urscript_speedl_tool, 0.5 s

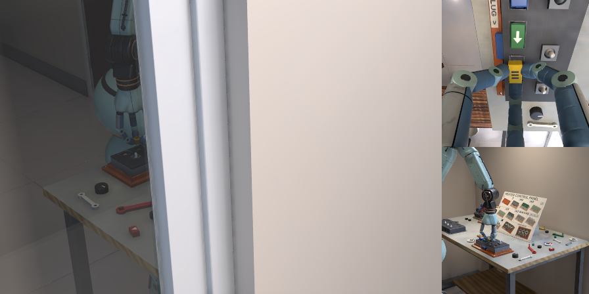R -259 827 1767, 3 100 4, 21 3 -98, 16, tips 0 -17 147, 15 8 147, -13 8 146. Base. Camera 905, -2 44 90, 100 4 0

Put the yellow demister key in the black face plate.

speedl(in_tool([-0.002, 0.001, 0.008, 0.00, 0.00, 0.00]), a=5)
rq_move(252)
set_thumb([0.000, -0.002, 0.001])
set_index([0.003, 0.003, 0.002])
set_middle([-0.004, 0.001, 0.002])
set_base([0.000, 0.000, 0.000])
